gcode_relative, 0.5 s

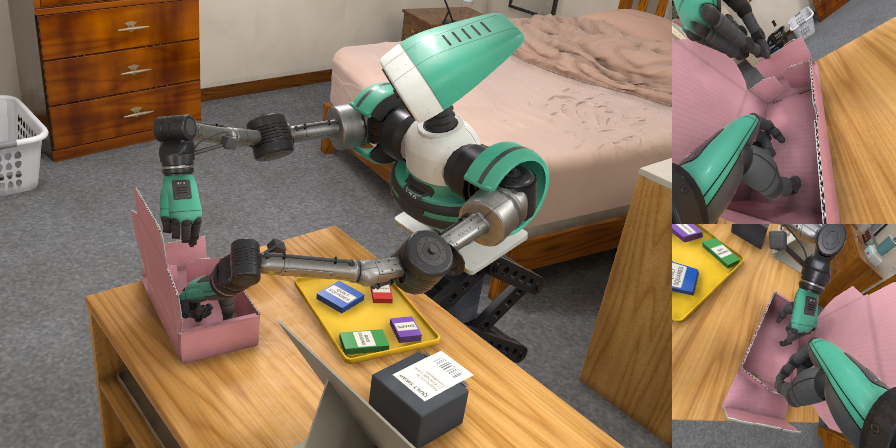R 667 -69 937, -8 -19 -98, 32 92 -21, 0, tips 15 41 123, 18 50 124, 6 45 63, -10 42 56, -22 42 51. L 694 72 837, -3 -2 -100, -29 96 -1, 38, tips 14 -10 124, 15 -82 125, 6 -43 73, -10 -40 65, -21 -39 59. Base. Camera 1216 1119 1717, -53 -69 -49, -82 57 7

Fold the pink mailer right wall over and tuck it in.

T1 G91 G1 X0.8 Y3.9 Z0.0 A-0.6 B0.1 C0.0 S0.0
T1 M100 (thumb) 0.8 8.5 -2.5
T1 M100 (index) 1.9 -9.1 -3.0
T1 M100 (middle) 0.0 -0.6 2.6
T1 M100 (ring) 0.1 -1.2 2.3
T1 M100 (little) 0.5 -1.1 1.7
T2 G91 G1 X2.1 Y-1.6 Z16.8 A0.5 B-0.5 C-0.1 S35.1
M100 (base) -0.3 0.0 0.0
